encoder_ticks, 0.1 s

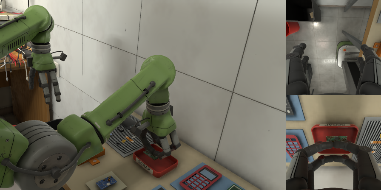R joints -6 -2 46 70 133 128 49, 562 -155 781, 20 0 -98, -2 100 0, 0, tips 18 -7 130, 18 7 131, -18 5 130, -18 -6 129. L joints 17 -37 91 57 58 -145 131, 421 299 826, 0 0 -100, 0 -100 0, 126, tips 18 74 147, 18 -74 147, -18 -74 147, -18 74 147. Torso joints 616. Base. Camera 103 -520 1205, 65 65 -40, 73 -67 10
1984,2027,2570,2841,3565,3500,2601,0,18,-7,130,18,7,131,-18,5,130,-18,-6,129,2237,1629,3087,2699,2708,395,3543,126,18,74,147,18,-74,147,-18,-74,147,-18,74,147,616,0,0,2048

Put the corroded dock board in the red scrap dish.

1983,2028,2529,2847,3599,3445,2636,0,18,4,123,18,-10,119,-18,-10,120,-18,9,119,2237,1629,3087,2699,2708,395,3543,126,18,74,147,18,-74,147,-18,-74,147,-18,74,147,616,0,0,2048
